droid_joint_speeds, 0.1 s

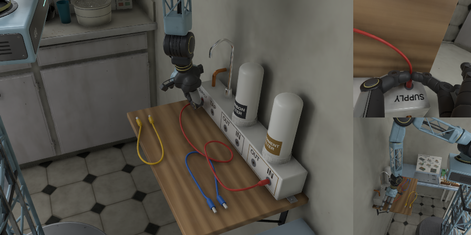R joints -26 68 -7 113 147 20 134, 609 232 912, 22 19 -96, -24 96 13, 0, tips 0 -16 160, 30 118 162, 0 7 162, -30 118 162. Torso joints 847. Camera 329 -821 1649, 16 78 -60, 98 -20 0

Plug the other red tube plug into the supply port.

[0.01, 0.00, 0.01, -0.02, -0.01, -0.01, 0.00, 0.91, 0.000, -0.040, 0.010, 0.000, 0.016, -0.023, 0.000, 0.071, 0.000, 0.000, 0.016, -0.024, 0.000]
